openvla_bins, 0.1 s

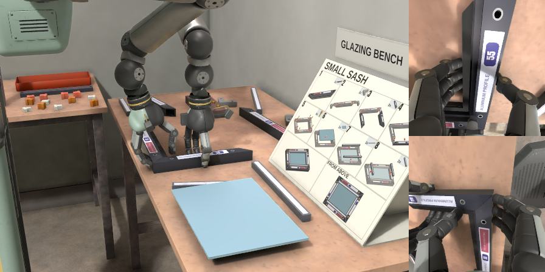R -121 48 1309, 28 87 41, -92 37 -16, 51, tips 0 -34 145, 23 34 147, 0 34 147, -23 34 146. L -10 58 1347, 2 94 35, 29 33 -90, 49, tips 0 35 144, 23 -31 147, 0 -31 147, -23 -31 146. Base. Camera 548, -1 -94 -35

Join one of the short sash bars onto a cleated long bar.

127 128 127 128 128 128 98 128 128 128 128 128 128 128 127 128 128 128 128 128 128 128 128 128 128 69 128 136 130 128 123 129 128 123 129 128 123 129 128 128 128
